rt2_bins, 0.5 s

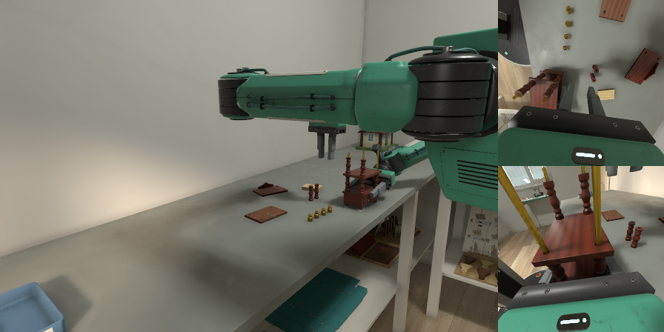R 467 -73 44, -17 95 -26, 98 17 1, 72. L 544 11 161, 0 0 -100, 98 17 0, 26. Base. Camera -189 743 371, 83 -50 -23, -52 -85 -3

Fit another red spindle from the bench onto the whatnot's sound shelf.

0 128 128 128 128 128 128 112 156 145 68 128 128 128 195 128 128 128
